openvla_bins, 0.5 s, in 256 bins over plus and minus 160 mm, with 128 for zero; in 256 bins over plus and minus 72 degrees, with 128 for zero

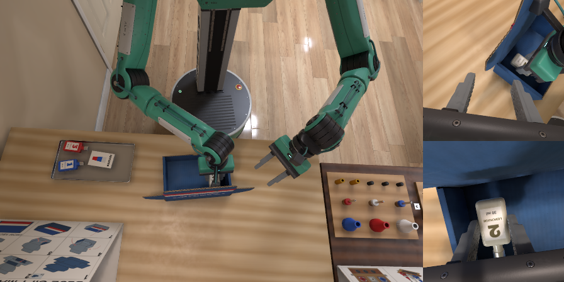R 10 127 876, -4 52 85, -99 7 -10, 39. L 160 98 737, -59 59 56, -57 -79 23, 50. Base. Camera 1791, 7 -33 -94

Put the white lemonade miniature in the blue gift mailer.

127 139 152 128 128 128 125 128 128 128 128 128 128 117 128 128 128
